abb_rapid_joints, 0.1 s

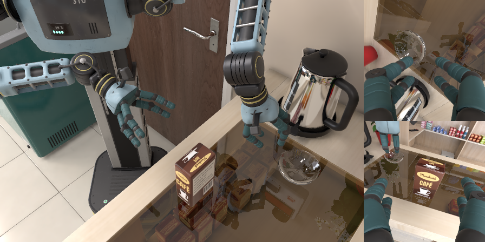R joints 78 7 -95 110 11 -52 154, 414 231 175, 54 76 -36, 84 -51 18, 112, tips 19 -66 131, 19 66 131, -19 66 131, -19 -66 131. L joints -16 119 -2 106 -91 67 -79, 437 518 133, 10 38 -92, -22 -89 -40, 34, tips 19 25 131, 19 -25 131, -19 -25 131, -19 25 131. Torso joints 829. Camera 931 310 756, -67 -1 -75, 2 100 -3
T_ROB_R: MoveAbsJ [78.0,6.8,-95.4,110.0,11.5,-51.7,154.5], vmax, fine, tool0;
T_ROB_R: g_MoveTo 111.7;
T_ROB_R: Set_thumb [18.6,-65.9,131.1];
T_ROB_R: Set_index [18.6,65.8,131.2];
T_ROB_R: Set_middle [-18.6,65.8,131.2];
T_ROB_R: Set_ring [-18.6,-65.8,131.2];
T_ROB_L: MoveAbsJ [-15.5,119.4,-2.2,106.1,-91.4,67.2,-79.3], vmax, fine, tool0;
T_ROB_L: g_MoveTo 33.9;
T_ROB_L: Set_thumb [18.6,24.8,131.1];
T_ROB_L: Set_index [18.6,-25.3,131.3];
T_ROB_L: Set_middle [-18.6,-25.3,131.3];
T_ROB_L: Set_ring [-18.6,25.3,131.3];
Set_torso [829.1];

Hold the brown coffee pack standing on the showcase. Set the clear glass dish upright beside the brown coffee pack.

T_ROB_R: MoveAbsJ [64.4,0.9,-90.4,103.9,-1.7,-58.0,158.0], vmax, fine, tool0;
T_ROB_R: Set_thumb [18.6,-65.8,131.2];
T_ROB_R: Set_index [18.6,65.7,131.2];
T_ROB_R: Set_middle [-18.6,65.7,131.2];
T_ROB_R: Set_ring [-18.6,-65.7,131.2];
T_ROB_L: MoveAbsJ [-17.3,119.6,-2.3,106.2,-93.8,65.5,-78.5], vmax, fine, tool0;
T_ROB_L: g_MoveTo 33.7;
T_ROB_L: Set_thumb [18.6,25.0,131.1];
T_ROB_L: Set_index [18.6,-25.1,130.6];
T_ROB_L: Set_middle [-18.6,-25.1,130.6];
T_ROB_L: Set_ring [-18.6,25.1,130.6];
